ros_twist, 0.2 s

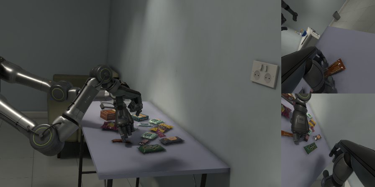R 740 -440 206, 29 -23 -93, 86 49 15, 33, tips 18 20 133, 18 92 134, 7 51 88, -12 48 78, -25 46 71. L 774 -212 12, 25 -5 -97, 15 99 -1, 32, tips 18 -21 132, 18 -91 133, 7 -52 88, -12 -48 79, -25 -46 71. Camera 357 -1719 613, 30 93 -21, 95 -29 9

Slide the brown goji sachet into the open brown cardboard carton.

right_twist: {linear: {x: 0.000, y: 0.000, z: 0.000}, angular: {x: 0.00, y: 0.00, z: 0.00}}
right_gripper: {position: 0.034}
right_thumb: {thumb_x: 0.000, thumb_y: 0.000, thumb_z: 0.000}
right_index: {index_x: 0.000, index_y: 0.000, index_z: 0.000}
right_middle: {middle_x: 0.000, middle_y: 0.000, middle_z: 0.000}
right_ring: {ring_x: 0.000, ring_y: 0.000, ring_z: 0.000}
right_little: {little_x: 0.000, little_y: 0.000, little_z: 0.000}
left_twist: {linear: {x: -0.001, y: 0.003, z: -0.021}, angular: {x: 0.00, y: 0.00, z: 0.00}}
left_gripper: {position: 0.033}
left_thumb: {thumb_x: 0.000, thumb_y: 0.000, thumb_z: 0.000}
left_index: {index_x: 0.000, index_y: 0.000, index_z: 0.000}
left_middle: {middle_x: 0.000, middle_y: 0.000, middle_z: 0.000}
left_ring: {ring_x: 0.000, ring_y: 0.000, ring_z: 0.000}
left_little: {little_x: 0.000, little_y: 0.000, little_z: 0.000}
